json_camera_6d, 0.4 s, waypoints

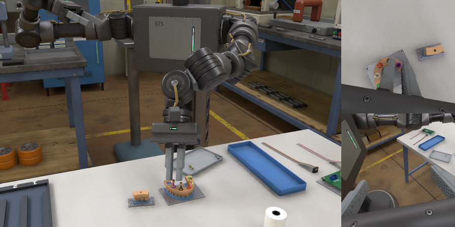R -272 -316 1179, 89 46 -2, -15 26 -95, 110. L 8 144 793, -5 99 -16, -95 0 31, 13. Camera 480, 0 -93 -37
{"right": {"position": [-0.272, -0.316, 1.179], "rotation": [0.433, -0.848, -0.306, -0.153, 0.265, -0.952], "gripper": 0.110}, "left": {"position": [0.008, 0.144, 0.793], "rotation": [-0.305, -0.167, -0.938, -0.951, 0.000, 0.309], "gripper": 0.013}}

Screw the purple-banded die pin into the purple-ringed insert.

{"right": {"position": [-0.272, -0.316, 1.179], "rotation": [0.433, -0.848, -0.305, -0.153, 0.265, -0.952], "gripper": 0.110}, "left": {"position": [0.008, 0.147, 0.794], "rotation": [0.115, -0.158, -0.981, -0.992, -0.069, -0.105], "gripper": 0.010}}
